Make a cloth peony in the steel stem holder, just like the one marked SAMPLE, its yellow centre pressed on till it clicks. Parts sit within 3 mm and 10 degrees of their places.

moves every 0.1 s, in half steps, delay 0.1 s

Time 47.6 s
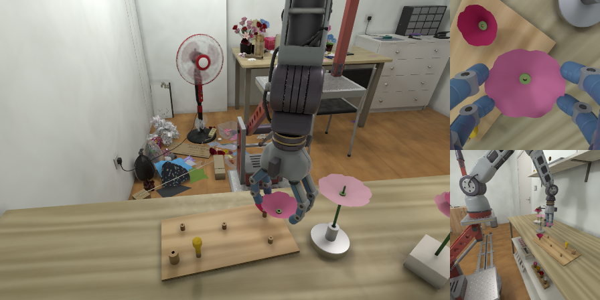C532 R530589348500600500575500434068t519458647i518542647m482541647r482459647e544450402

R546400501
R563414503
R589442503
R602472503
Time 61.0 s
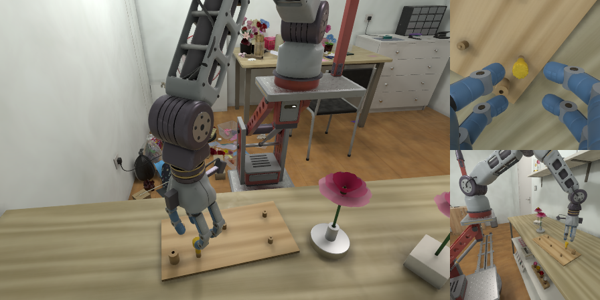C532 R483605337501600500576499435036t519474647i518526647m482526647r482474646e515476396

hold
hold
hold
R503512495
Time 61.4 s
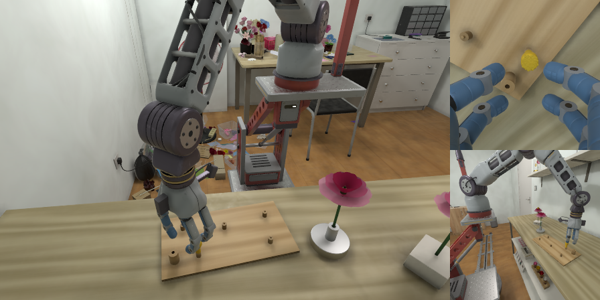C532 R480606337501600500576499435036t519474647i518526647m482526647r482474646e514478395

R506522492
R506530492
R502528496
R501526498
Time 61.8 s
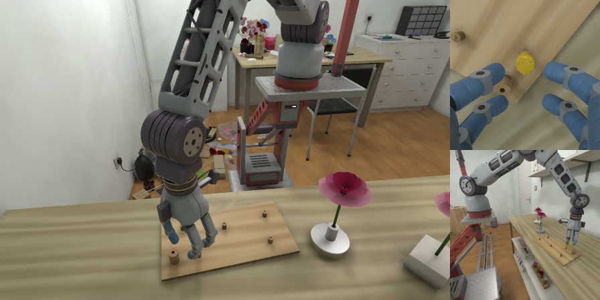C532 R481610335501600500576499435036t519474647i518526647m482526647r482474646e514481394

R500518500
hold
hold
Rt500502500i500498500m500498500r500501500
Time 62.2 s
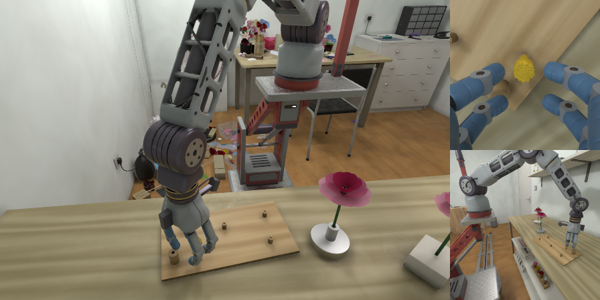C532 R481614335501600500576499435036t519474647i518526647m482526647r482474646e513484393

Rt500505500i500495500m500495500r500505500
Ri500495500m500495500
Rt500505500i500495500m500495500r500505500
Rt500505500i500495500m500495500r500505500
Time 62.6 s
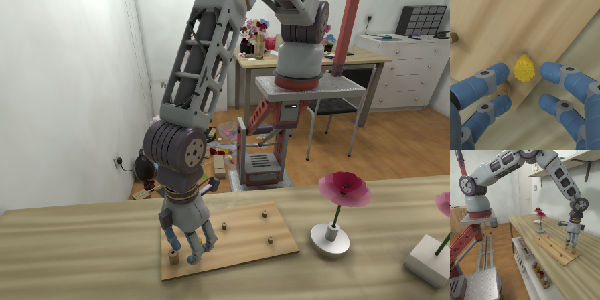C532 R481614335501600500576499435026t519479647i518521647m482521647r482479646e513484393

Rt500505500i500495500m500495500r500505500
Rt500505500i500495500m500495500r500505500
Rt500505500i500495500m500495500r500505500
Rt499500500i500499500m500495500r500505500
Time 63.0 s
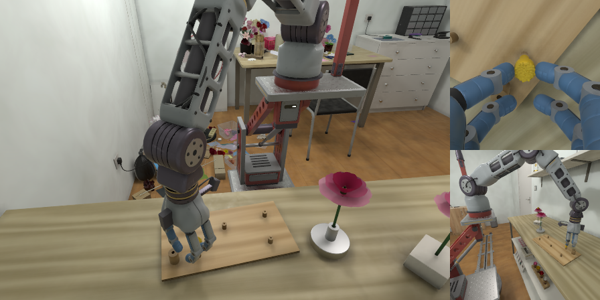C532 R481614335501600500576499435017t519484647i518517647m482515647r482484647e513484393

Rt500499500m500495500r500505500
Rm500495500r500505500
Rm500495500r500505500
Rm500494500r500505500
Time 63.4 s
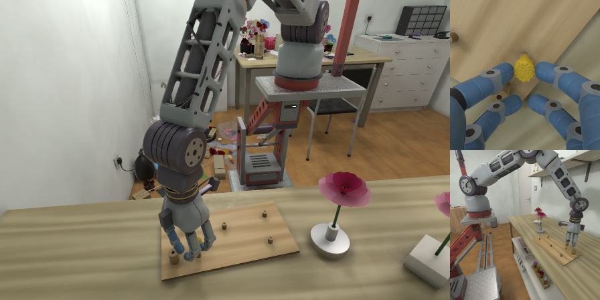C532 R481614335501600500576499435018t519483647i518517647m482509647r482490647e513484393

Rr500505500
Rt500507497i500490496m500491496r500508496
Rt500521491i500471486m500474484r500525485
Rt500531482i500458472m500461469r500539470
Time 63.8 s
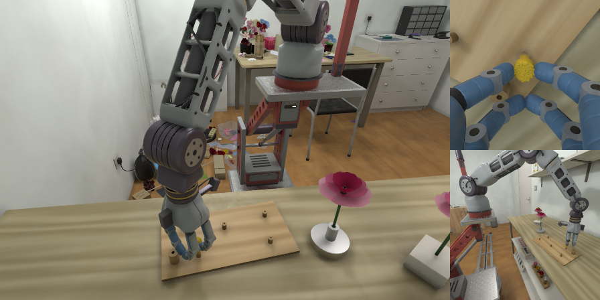C532 R481614335501600500576499435014t519485646i518515646m482505646r482494646e513484393

Rt500534479i500455467m500458464r500541465
Ri500455467r500541466
hold
Rt500532480
hold
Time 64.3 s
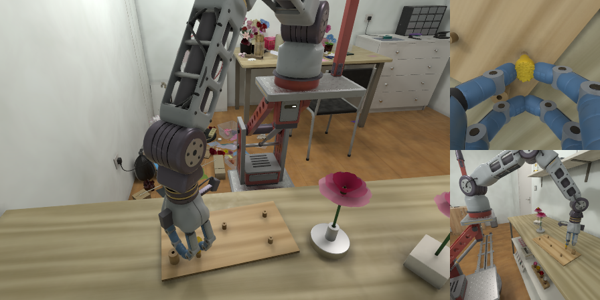C532 R481614335500600500576499435012t519486645i518515646m482504645r482495645e513484393

hold
R500490500
R502478501
R506458501
R517442502
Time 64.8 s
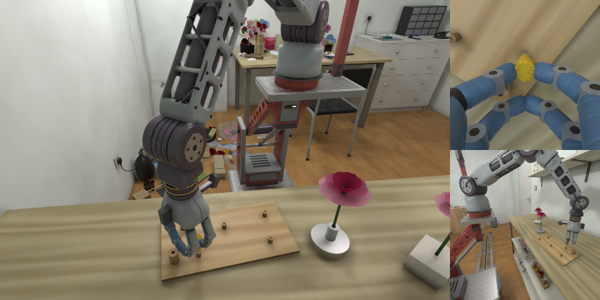C532 R481611335500600500576499435012t519486645i518515646m482504645r482495645e513482393

R545436505
R570438509502500501500
R587442511
R590444513
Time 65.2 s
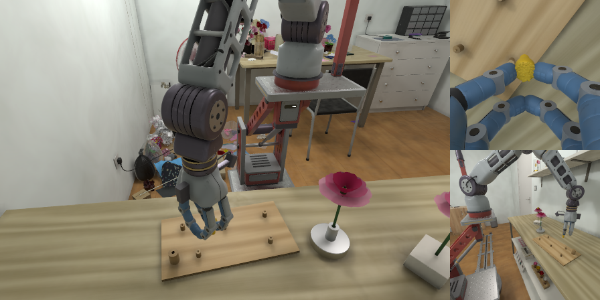C532 R494596337500600500576500435012t519486645i518515646m482504645r482495645e523467397

R593446512
R592446514
R590448513
R590448513
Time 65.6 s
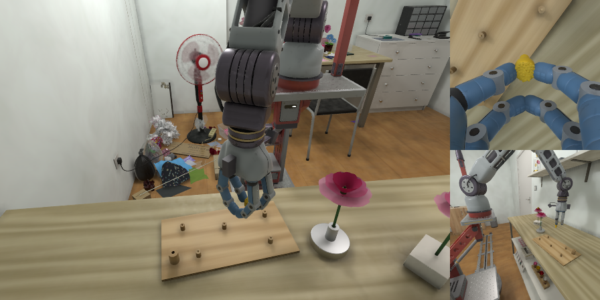C532 R511586340499600500576500435012t519486645i518515646m482504645r482495645e532457400

R591448511
R591446511
R591446511
R592448514
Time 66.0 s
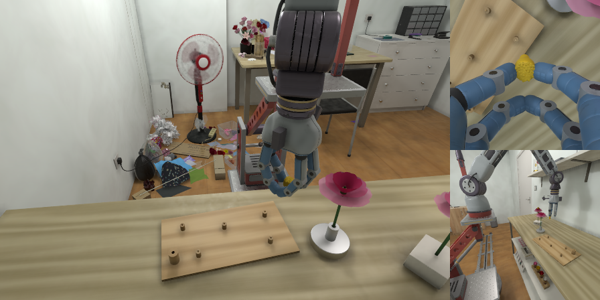C532 R533574343499600500576500435012t519486645i518515646m482504645r482495645e547444408

R593452512
R593460512
R584474512
R571490512
